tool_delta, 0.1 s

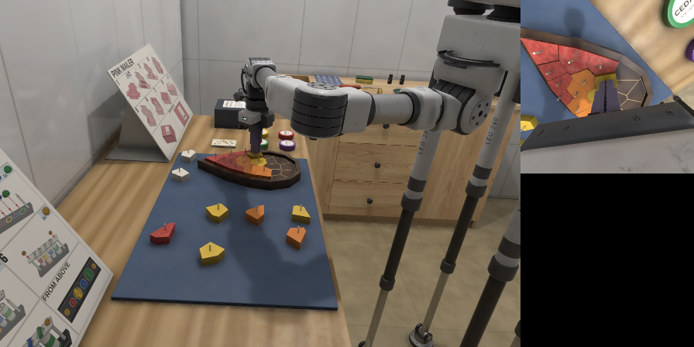R 9 463 1019, 0 100 0, 59 -1 81, 1. Base. Camera 531, 2 47 88, 100 -5 0

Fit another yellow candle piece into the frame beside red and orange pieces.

R500498506500500500499
